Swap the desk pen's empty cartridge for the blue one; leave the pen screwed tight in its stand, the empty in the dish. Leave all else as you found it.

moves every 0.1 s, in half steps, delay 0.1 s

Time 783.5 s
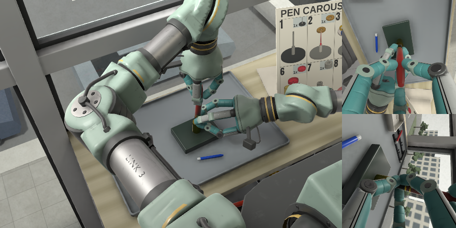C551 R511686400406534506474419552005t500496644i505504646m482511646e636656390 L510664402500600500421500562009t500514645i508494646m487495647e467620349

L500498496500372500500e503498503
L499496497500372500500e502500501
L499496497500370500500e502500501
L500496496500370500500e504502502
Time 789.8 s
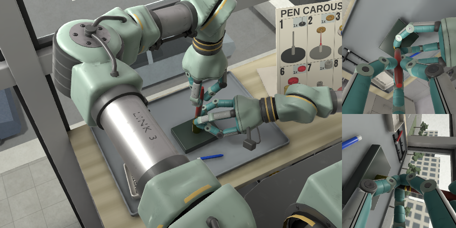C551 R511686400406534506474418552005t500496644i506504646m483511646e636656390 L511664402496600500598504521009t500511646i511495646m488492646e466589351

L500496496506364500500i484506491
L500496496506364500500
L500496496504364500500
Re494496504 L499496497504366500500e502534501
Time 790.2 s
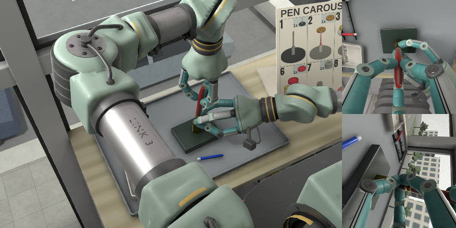C551 R511686400406534506474418552005t500496644i506503646m483511646e636656390 L511664402496600500546502589009t500511646i511495646m488492646e465594351

L499498497504366500500
L500498496506366502500
L500498496504364502500
L502496496504364500500t500488494i483505491
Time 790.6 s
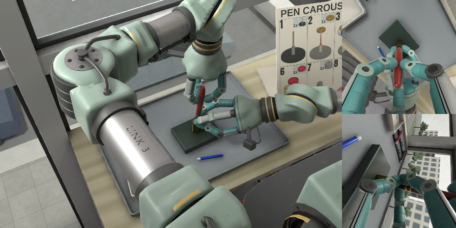C551 R511686400406534506474418552005t500496644i506504646m483511646e636656390 L511664402496600500461499592009t500511646i511495646m488492646e465599351

L501496498506364500500
L500496496506366500500e504538500
L500496496506366500500
L500496496504366500500
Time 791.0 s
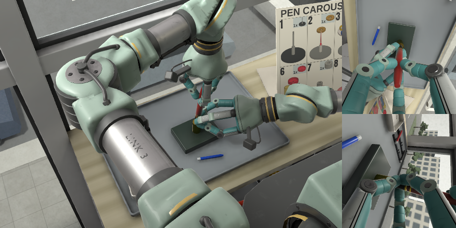C551 R512686400406534506474418552005t500496644i506504646m483511646e636656390 L511664402496600500404496529009t500510646i511494646m488492646e465605351

L499496497504364500500
L501496498504364500500
L501496498506366500500
L500496496506366500500e513542499
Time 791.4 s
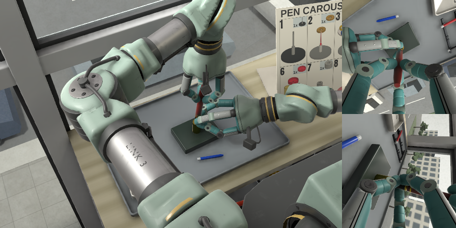C551 R511686400406534506474419552005t500496644i505504646m482511646e636656390 L511664402496600500417497444009t500510646i511494646m488492646e466612350

L500496496506366500500
L500498496504374500500t500491496i487504493m513508493
L499498497502422501500t500497499i495501498m504503498
L499498497500482500500t500501500i501500500m499500500
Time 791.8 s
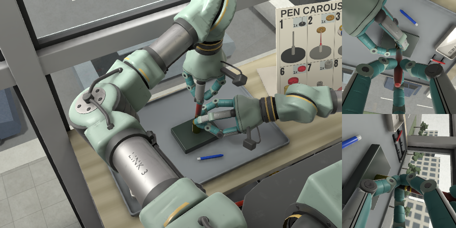C551 R511686400406534506474419552005t500496644i505504646m482511646e636656390 L511664402496600500485499401009t500511646i511494646m488492647e468619350

L499496497498550499500t500502500i502499500m498499500
L499496497498600499500t500503500i503498500m497499500
L500498496496626500500t500504500i503498500m497498500e488454504
L500498496496634500500t500506500i504497500m496497500
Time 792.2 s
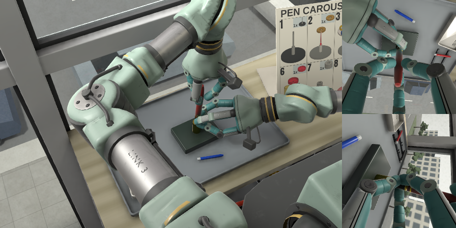C551 R511686400406534506474419552005t500496644i505504646m482511646e636656390 L511664402496600500452498413015t500514647i513493647m485491647e468618350

L499496497494634500500i503498500m498498500
L499496497494634498500m500500499
L499496497494634498500m501501500
L500498496496636500500
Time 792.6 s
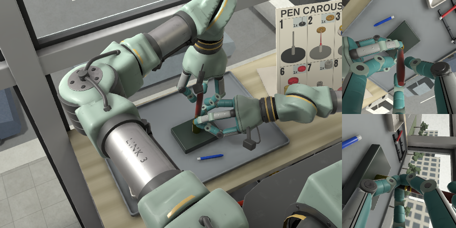C551 R511686400406534506474419552005t500496644i505504646m482511646e636656390 L511664402496600499402496481023t500519647i517491647m483489647e466609350

L500498496496636500500
L500498496496636500500
L499496497494634498500
L499496497494634498500
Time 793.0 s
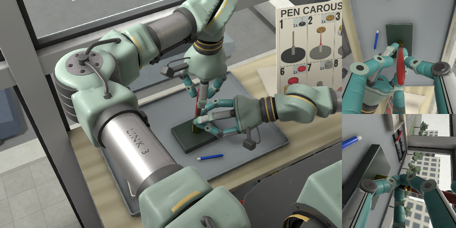C551 R511686400406534506474419552005t500496644i505504646m482511646e636656390 L511664402496600500423497564023t500519647i517490647m483490647e465602351

L499496497496634498500e503478503
L500498496496634500500
L500498496496636500500
L500496496496636500500
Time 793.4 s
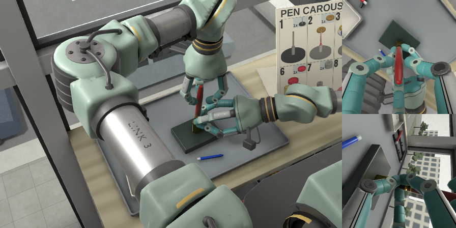C551 R511686400406534506474419552005t500496644i505504646m482511646e636656390 L511664402496600500499500600023t500519647i517490647m483490647e465596351

L499496497496634498500
L500496496494634498500
L500498496494634500500
L499498497496636500500
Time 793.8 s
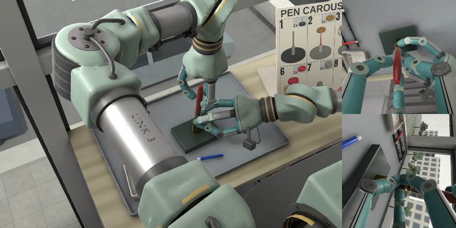C551 R511686400406534506474419552005t500496644i505504646m482511646e636656390 L511664402496600500576503564023t500519647i517490647m483490647e466591351

L499498497496636500500
L499496497496636498500
L500496496494634500500e506492502
L500496496494634500500
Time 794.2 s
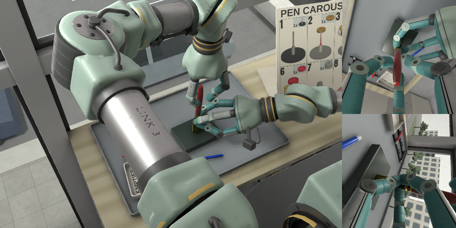C551 R511686400406534506474419552005t500496644i505504646m482511646e636656390 L511664402496600500598504482023t500519647i517490647m483490647e467586352

L499498497496634500500
L499498497496636498500
L500498496494636498500
L500496496494628500500
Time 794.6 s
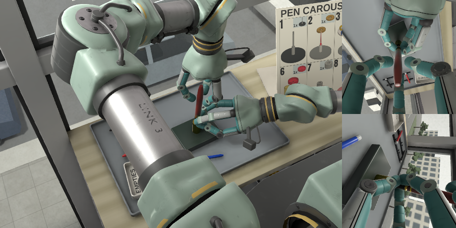C551 R511686400406534506474419552005t500496644i505504646m482511646e636656390 L511664402496600500549502413023t500519647i517490647m483490647e468584352

L499496497497586501500
L499498497500540500500
hold
hold
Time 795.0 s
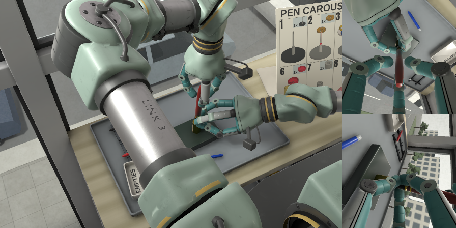C551 R511686400406534506474419552005t500496644i505504646m482511646e636656390 L511664402496600500502500400023t500519647i517490647m483490647e469581352

hold
L500496496500492500500t500496500i496502500m504503500
L500496496500478500500t500495500i495503500m505503500
L500498496502438501500t500495500m505503500
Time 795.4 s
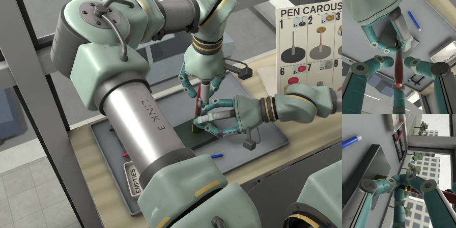C551 R511686400406534506474419552005t500496644i505504646m482511646e636656390 L511664402496600500505500400019t500517647i515491647m484491647e469581352

L499498497504398500500t500495500i495503500m506503500
L499498497506374500500t500495500i495503500m501501500
L499498497506366500500t500498499i496501498m504503498
L500498496504364500500t500494496i490504494m509507494
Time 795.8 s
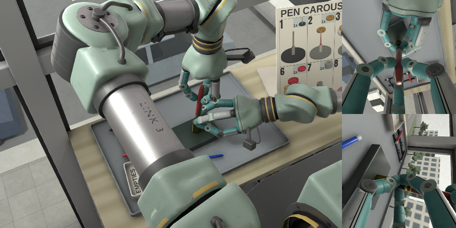C551 R511686400406534506474419552005t500496644i505504646m482511646e636656389 L511664402496600500564503423012t500513647i512494648m488492648e468583352

L500498496504364500500t500489494i484508490m516511490
L500498496506366500500t500487493i483509489m517512489e494526500
L500496496506366500500i483508490m516511490
L500496496506364500500m515511490
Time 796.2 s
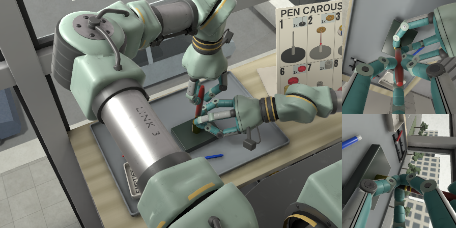C551 R511686400406534506474419552004t500496644i506504646m483511646e636656390 L511664402496600500600504500009t500513646i511495646m490493647e467586352

L500496496504364500500
L499496497506364500500i483507490
L499496497506366500500
L500496496506366500500
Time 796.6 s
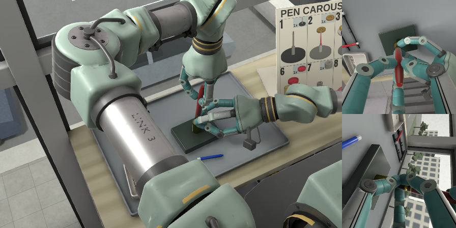C551 R511686400406534506474418552004t500496644i506504646m483511646e636656389 L511664402496600500564502577009t500512646i511495646m490493647e466590351

L500496496504366500500e499534502
L500496496504364500500
L501496498504364500500
L501496498506364500500
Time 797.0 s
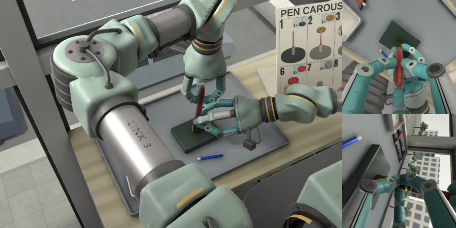C551 R511686400406534506474418552004t500496644i506504646m483511646e636656390 L511664402496600500482500598009t500512646i511495646m490493647e465596351

L501496498506364500500
L500496496504366500500
L500496496504366500500m514512490
L500496496504366500500
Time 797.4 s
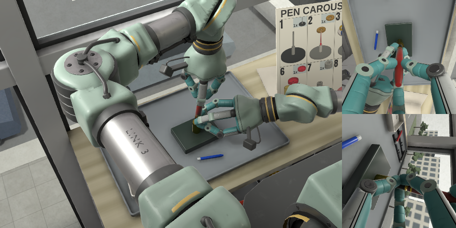C551 R511686400406534506474418552004t500496644i506504646m483511646e636656390 L511664402496600500413497549009t500512646i511495646m490493647e465601351

L500496496504364502500e508540501
L499496497504364502500
L501496498506364500500
L501496498506366500500
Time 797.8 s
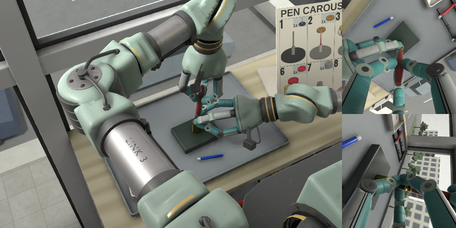C551 R511686400406534506474418552004t500496644i506504646m483511646e636656390 L511664402496600499407496464009t500512646i511495646m489493647e465608350

L500496496506368500500
L500496496504382500500
L500496496504396500500
L499496497503414499500t500491495i487505493m511509493e515540500
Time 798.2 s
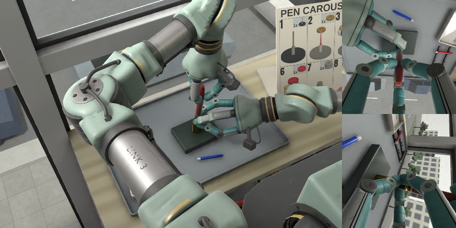C551 R511686400406534506474418552004t500496644i506504646m483511646e636656390 L511664402496600500463499407009t500512646i511494646m489493647e467614350

L499496497502450501500t500497499i495502498m504503498
L500498496500496500500t500501500i501500500m499500500
L500496496499556502500t500502500i502499500m498499500
L500496496496600500500t500503500i503498500m497499500
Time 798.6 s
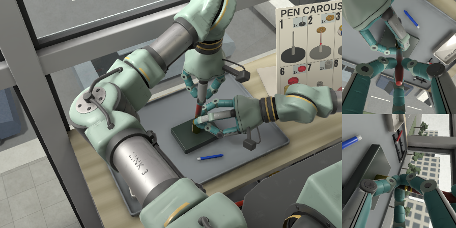C551 R511686400406534506474419552004t500496644i506504646m483511646e636656390 L511664402496600500486499401012t500514647i512494647m488492647e468619350

L499496497496626500500t500504500i503498500m497498500
L499498497494634498500t500504500i504497500m496498500
L499498497494636498500m497498500
L499498497494634500500
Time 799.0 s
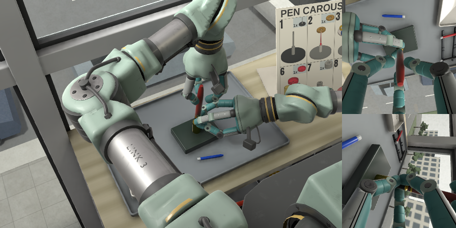C551 R511686400406534506474419552004t500496644i505504646m482511646e636656390 L511664402496600500419497441020t500518647i516492647m484491647e466613350

L500498496496634500500
L500496496496634500500
L500496496496634498500
L499496497494634498500
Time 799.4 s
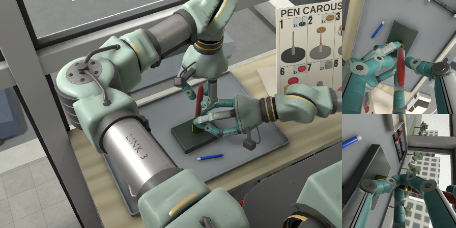C551 R511686400406534506474419552004t500496644i505504646m482511646e636656390 L511664402496600500403496525023t500519647i517490647m483490647e465605351

L499498497494636500500
L499498497496636500500
L500496496496636500500
L500496496496634498500
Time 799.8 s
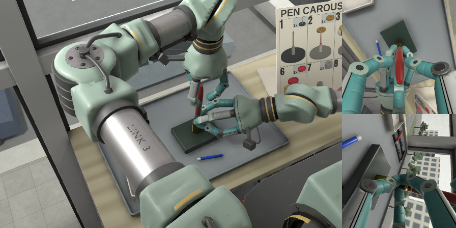C551 R511686400406534506474419552004t500496644i505504646m482511646e636656390 L511664402496600500457499590023t500519647i517490647m483490647e465599351

L500496496494634498500
L499498497494634500500
L499498497496634500500
L499498497496634500500
